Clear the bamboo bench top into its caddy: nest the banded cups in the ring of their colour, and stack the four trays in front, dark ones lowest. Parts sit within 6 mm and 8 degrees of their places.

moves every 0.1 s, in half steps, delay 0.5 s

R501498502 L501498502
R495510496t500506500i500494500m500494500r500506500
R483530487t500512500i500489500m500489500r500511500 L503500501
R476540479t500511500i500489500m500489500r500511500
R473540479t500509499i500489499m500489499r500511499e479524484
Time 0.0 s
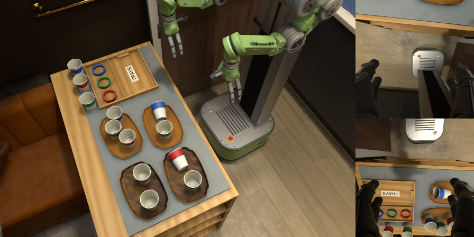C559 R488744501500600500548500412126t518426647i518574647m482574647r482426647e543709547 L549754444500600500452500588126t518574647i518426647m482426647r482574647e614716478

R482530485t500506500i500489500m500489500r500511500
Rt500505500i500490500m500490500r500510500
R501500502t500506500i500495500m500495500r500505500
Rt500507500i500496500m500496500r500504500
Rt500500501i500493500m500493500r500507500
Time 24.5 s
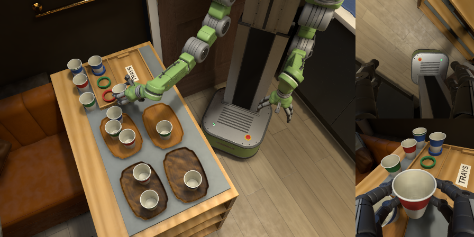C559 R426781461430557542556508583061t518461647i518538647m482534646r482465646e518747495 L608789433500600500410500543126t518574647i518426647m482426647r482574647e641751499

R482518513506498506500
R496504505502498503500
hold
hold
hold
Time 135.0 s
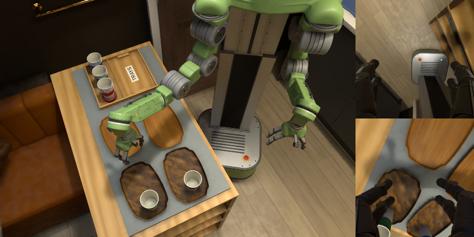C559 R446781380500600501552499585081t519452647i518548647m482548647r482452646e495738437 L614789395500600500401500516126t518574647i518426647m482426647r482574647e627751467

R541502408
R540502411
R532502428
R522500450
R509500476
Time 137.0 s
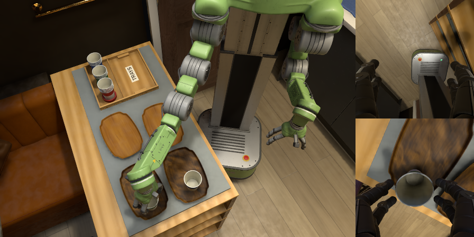C559 R466791333500600501552500585076t519454647i518546647m482545647r482456646e498728404 L614789395500600500401500516126t518574647i518426647m482426647r482574647e627751467

Rt500505500i500495500m500495500r500505500
Rt500505500i500500499m500495500r500500501
Rt500505500i500501500m500501500r500500501
Rt500501500i500499500m500499500r500501500
Rt500502500i500495500m500496500r500505500
Rm500494499r500504499
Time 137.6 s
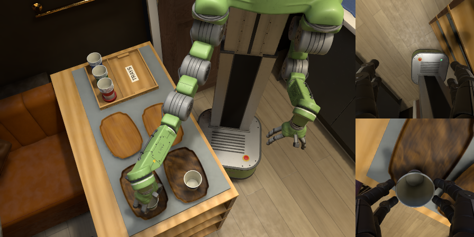C559 R466791333500600500552500585069t519457647i518542647m482541647r482459646e498729404 L614789395500600500401500516126t518574647i518426647m482426647r482574647e627751467

hold
Ri500497500
Rm500497500r500504500
hold
hold
hold
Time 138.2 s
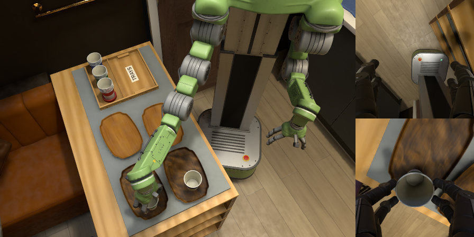C559 R466791333500600500552500585065t519460647i518541647m482539647r482460647e498729404 L614789395500600500401500516126t518574647i518426647m482426647r482574647e627751467

hold
R502496503
hold
hold
hold
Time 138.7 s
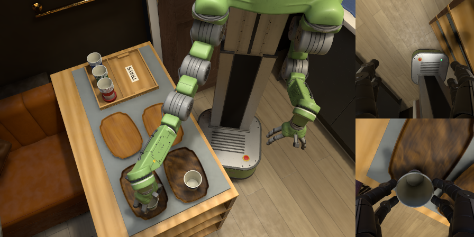C559 R466791333500600500552500585064t519460647i518540647m482539647r482460647e498729404 L614789395500600500401500516126t518574647i518426647m482426647r482574647e627751467

R500478504
R497456511
R482444536
R467444566
R456454587
R451466594
R447476599
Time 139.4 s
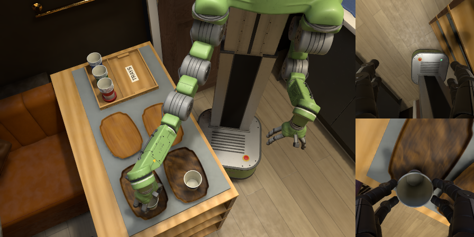C559 R466789334500600500552500585064t519461647i518540647m482538647r482461647e498728404 L614789395500600500401500516126t518574647i518426647m482426647r482574647e627751467

R447480599
R448482601
R448482601
R448484601e490488557 Le499502498
R451484601
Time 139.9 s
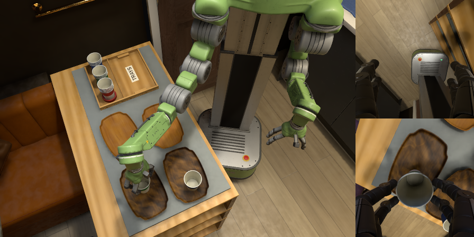C559 R457776350500600499552501585063t519461647i518540647m482538647r482461647e495731416 L614789395500600500401500516126t518574647i518426647m482426647r482574647e627751467

R451484601
R451484601
R453482602
R453484602
R455484601
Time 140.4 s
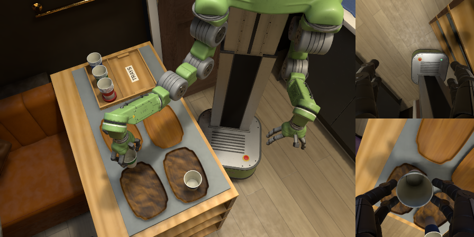C559 R443772377500600499552501585063t519461647i518540647m482538647r482461647e492731433 L614789395500600500401500516126t518574647i518426647m482426647r482574647e627751467

R456482603
R458482602
R458482602
R459482603
R462482604e479496538
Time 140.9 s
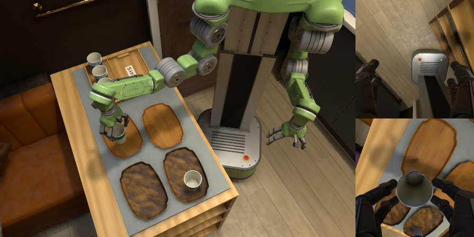C559 R429767404500600499552501585063t519461647i518540647m482538647r482461647e489728446 L614789395500600500401500516126t518574647i518426647m482426647r482574647e627752466

R462482604e476500538
R463482603e476490538
R464482605e477480539 Le500500500
R466482604
R468480603
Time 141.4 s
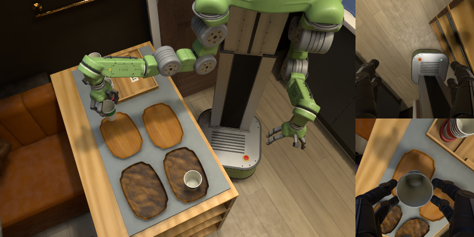C559 R417763431500600500552500585063t519461647i518540647m482538647r482461647e485724458 L614789395500600500401500516126t518574647i518426647m482426647r482574647e627752466

R469482604
R470484606
R471484608e466492545
R473490607e466496548
R474502601e469496546
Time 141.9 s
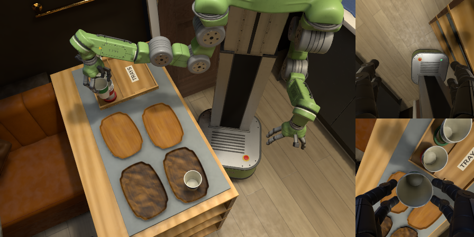C559 R406759460500600500552500585063t519461647i518540647m482538647r482461647e479720468 L614789395500600500401500516126t518574647i518426647m482426647r482574647e627752466

R481518574
R489530544
R497522518
R500506504
hold
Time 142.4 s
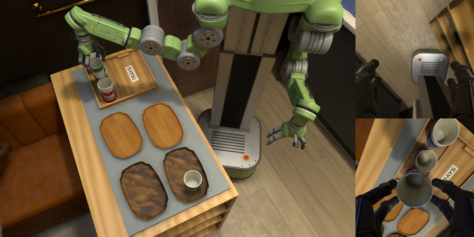C559 R397755488501600500552500585063t519461647i518540647m482538647r482461647e470716480 L614789395500600500401500516126t518574647i518426647m482426647r482574647e627752466

hold
hold
hold
Ri500498500
R503498498
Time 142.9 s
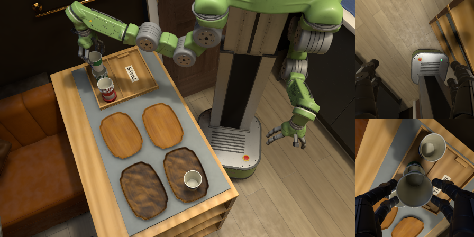C559 R394760500500600500552500585063t519461647i518540647m482538647r482461647e467718486 L614789395500600500401500516126t518574647i518426647m482426647r482574647e627752466

hold
hold
R502498499
hold
R502510499
R501528502
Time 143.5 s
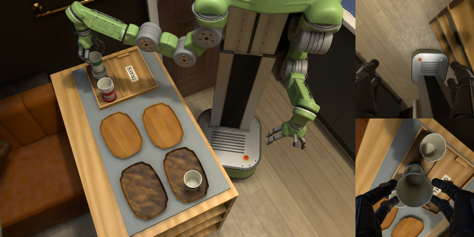C559 R394760500500600500552500585063t519461647i518539647m482538647r482461647e467718486 L614789395500600500401500516126t518574647i518426647m482426647r482574647e627752466

R501552502
R500572500
R502576499
R503562501
R503544501
R504532500
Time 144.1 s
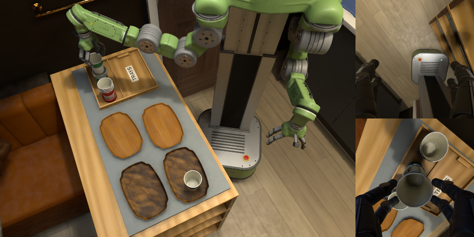C559 R394764499500600500552500585063t519461647i518539647m482538647r482461647e467720485 L614789395500600500401500516126t518574647i518426647m482426647r482574647e627752466

R503518501i500499500m500499500r500501500
R503508501t500499500i500500501m500500501r500500501
Ri500501500m500501500r500499500
Rt500498500i500502500m500502500r500498500
Rt500497500i500503500m500503500r500498500
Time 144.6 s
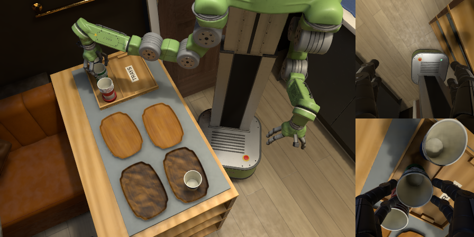C559 R394781499500600500552500585062t519461647i518539647m482538647r482461647e468732485 L614789395500600500401500516126t518574647i518426647m482426647r482574647e627752466

Rt500497500i500503500m500503500r500497500
Rt500494500i500506500m500507500r500494500
hold
hold
hold
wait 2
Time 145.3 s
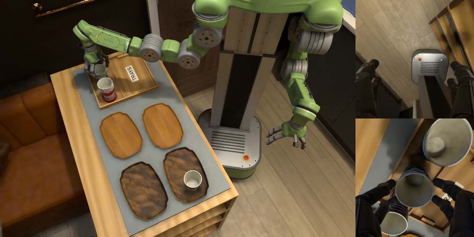C559 R394783499500600500552500585069t519457647i518543647m482541647r482458647e469734485 L614789395500600500401500516126t518574647i518426647m482426647r482574647e627752466

R505476492
R512456481t500498500i500502500m500502500r500498500
R529460450
R544476421
R552490404
R555498400
R553502401
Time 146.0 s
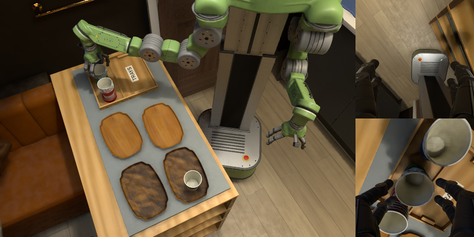C559 R394781499500600500552500585078t519453647i518547647m482547647r482453647e469733485 L614789395500600500401500516126t518574647i518426647m482426647r482574647e627752466

R553504401
R556506402
R558506403
R560504404
R561504406
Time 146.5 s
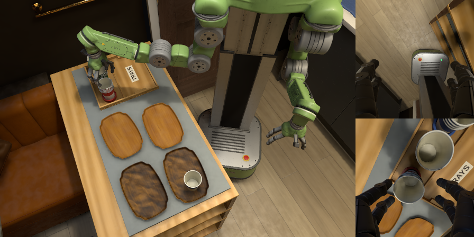C559 R405776479499600501552500585081t519451647i518548647m482548647r482452647e479735476 L615789395500600500401500516126t518574647i518426647m482426647r482574647e627752466

R562506408497500499500
R563506409
R565504410
R567504409
R566504412
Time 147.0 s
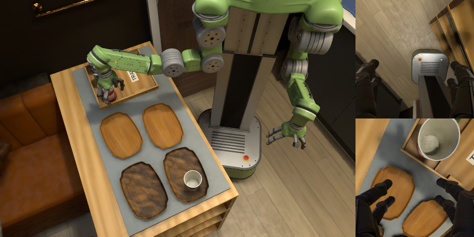C559 R420777452499600501552500585081t519451647i518548647m482548647r482452647e492739466 L614789395500600500401500516126t518574647i518426647m482426647r482574647e627752466

R568504415
R571504416
R571504416
R575504418e518504475
R576504420e518502475
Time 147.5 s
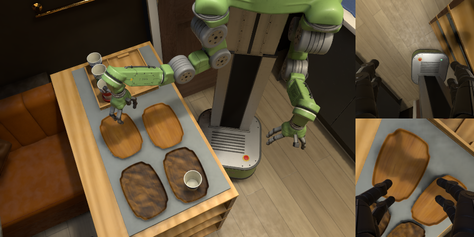C559 R437779427499600500552500585081t519451647i518548647m482548647r482452647e502743460 L614789395500600500401500516126t518574647i518426647m482426647r482574647e627752466

R574504421e518502475
R575504423e515500470
R579504425e517498469
R581504424e516496467
R582504426e516494465
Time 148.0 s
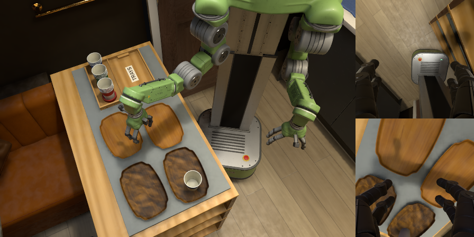C559 R456780404499600500552500585081t519451647i518548647m482548647r482452647e508745454 L614789395500600500401500516126t518574647i518426647m482426647r482574647e627752466

R584504429e517492462
R584504429e519492461
R585504431e519496458
R586504433
R582502438
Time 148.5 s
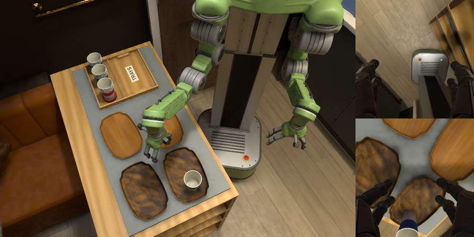C559 R477782382499600500552500585081t519451647i518548647m482548647r482452647e513744446 L614789395500600500401500516126t518574647i518426647m482426647r482574647e627752466

R567500449
R547500465
R523500484
R507498496
hold
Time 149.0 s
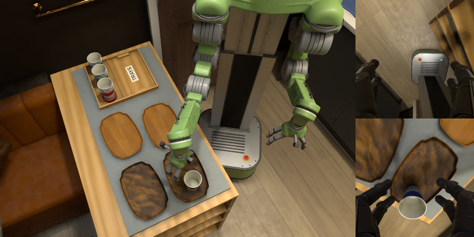C559 R500784363499600500552500585081t519451647i518548647m482548647r482452647e518743434 L615789395500600500401500516126t518574647i518426647m482426647r482574647e627752466

hold
hold
R499500503
R499508503
R499522503
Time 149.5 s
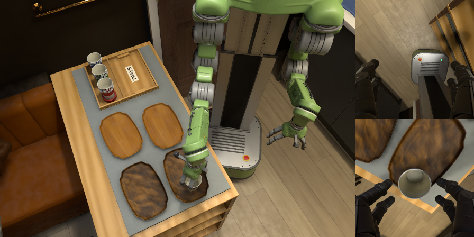C559 R511784354499600500552500585081t519451647i518548647m482548647r482452647e522742428 L615789395500600500401500516126t518574647i518426647m482426647r482574647e627752466

R499530503501502497500t500501500
R498528504t500504500i500497500m500497500r500503500
R498520504500500500500t500503500i500499500m500498500r500501500
Rt500501500i500498500m500498500r500502500
R501500502t500501500i500498500m500497500r500502500
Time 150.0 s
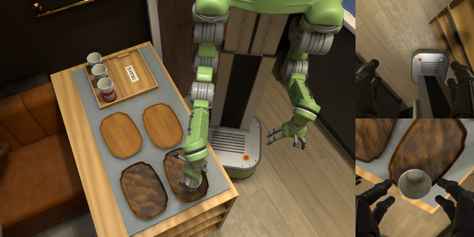C559 R511785354499600500552501585081t519451647i518548647m482548647r482452647e522743428 L615789395500600500401500516126t518574647i518426647m482426647r482574647e627752466

Rt500499500i500499500m500499500r500501500
Rt500501500i500497500m500496500r500503500
Ri500499500m500498500r500501500
Rt500504500i500496500m500495500r500504500
Rt500504500i500496500m500495500r500504500
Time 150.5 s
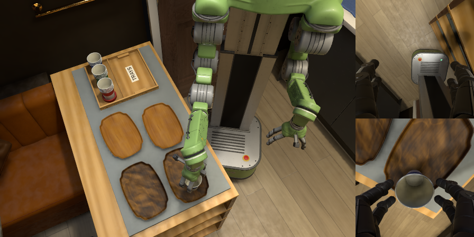C559 R511791354500600500552500585077t519454647i518547647m482546647r482454647e522747428 L615789395500600500401500516126t518574647i518426647m482426647r482574647e627752466

Rt500504500m500495500
Rt500505500i500495500m500495500r500505500
Rt500505500m500500499r500500499
Rt500500499i500495500
Rt500502499i500496499m500495499r500503499
Ri500497499
Rt500503500m500496500
hold
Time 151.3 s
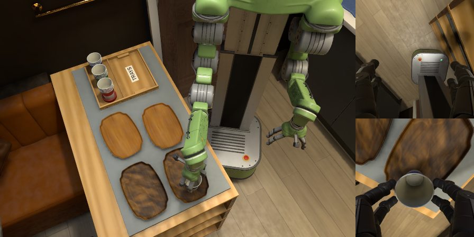C559 R511791354500600500552500585066t519459647i518541647m482540647r482458647e522747428 L615789395500600500401500516126t518574647i518426647m482426647r482574647e627752466

Rm500498500
hold
hold
hold
hold
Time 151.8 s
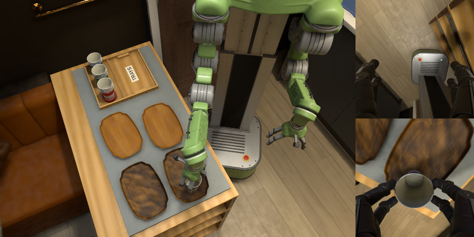C559 R511791354500600500552500585064t519460646i518540646m482539646r482459646e522747428 L615789395500600500401500516126t518574647i518426647m482426647r482574647e627752466

R499500503
hold
R499498503
Rm500497500
hold
R499496503
R498480504
R488464507
R460456519
R429460533
R411468541
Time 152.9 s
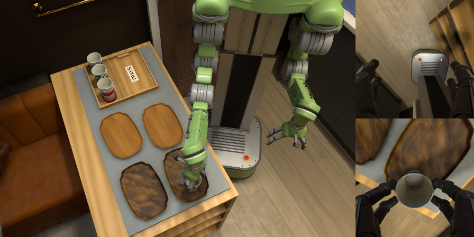C559 R511791354500600500552500585063t519460646i518539646m482538646r482459646e522747429 L615789395500600500401500516126t518574647i518426647m482426647r482574647e627752466

R404476545
R402480546
R404482545
R406484549
R408482552
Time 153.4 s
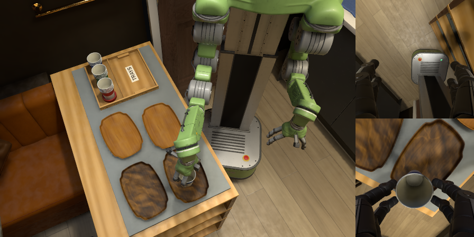C559 R502783358500600500552500585063t519461646i518539646m482538646r482459646e518742430 L615789395500600500401500516126t518574647i518426647m482426647r482574647e627752466

R410482556
R410482560
R414482563
R418482565
R420480569
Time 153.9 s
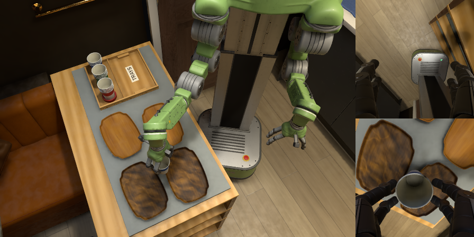C559 R475777370501600500552500585063t519461646i518539646m482538646r482459646e509737436 L615789395500600500401500516126t518574647i518426647m482426647r482574647e627752466

R422480572
R424480575
R428480578
R431480580
R435480583
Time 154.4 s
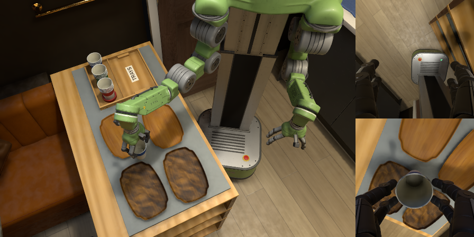C559 R451773386501600500552500585063t519461646i518539646m482538646r482460646e500733442 L614789395500600500401500516126t518574647i518426647m482426647r482574647e627752466

R440480587
R442480590
R447480592
R450480592e470492532
R452480596e468494533
